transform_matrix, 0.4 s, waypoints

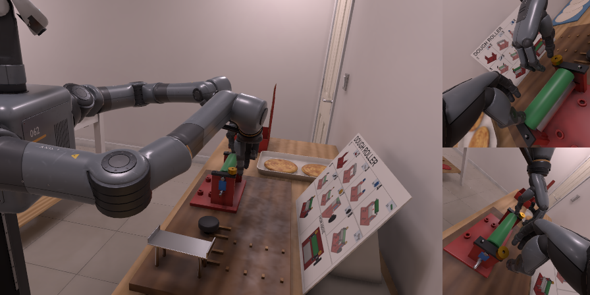R 610 111 159, 0 4 -100, 19 98 4, 32, tips 17 22 124, 26 71 125, 6 71 125, -13 41 66. L 615 246 161, 3 -2 -100, -86 51 -4, 32, tips 17 -23 124, 26 -71 125, 6 -71 124, -13 -41 66. Camera 522 -720 509, 3 94 -33, 100 0 7
right matrix: -0.982 0.187 0.004 0.610 0.187 0.982 0.035 0.111 0.002 0.036 -0.999 0.159; gripper: 0.032; thumb: 0.017 0.022 0.124; index: 0.026 0.071 0.125; middle: 0.006 0.071 0.125; ring: -0.013 0.041 0.066
left matrix: -0.507 -0.861 0.033 0.615 -0.862 0.507 -0.018 0.246 -0.001 -0.038 -0.999 0.161; gripper: 0.032; thumb: 0.017 -0.023 0.124; index: 0.026 -0.071 0.125; middle: 0.006 -0.071 0.124; ring: -0.013 -0.041 0.066

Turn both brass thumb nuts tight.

right matrix: -0.982 0.188 0.001 0.553 0.188 0.982 0.033 0.115 0.005 0.033 -0.999 0.159; thumb: 0.017 0.023 0.124
left matrix: -0.508 -0.861 0.024 0.642 -0.862 0.507 -0.016 0.299 0.001 -0.029 -1.000 0.161; gripper: 0.031; middle: 0.006 -0.071 0.125
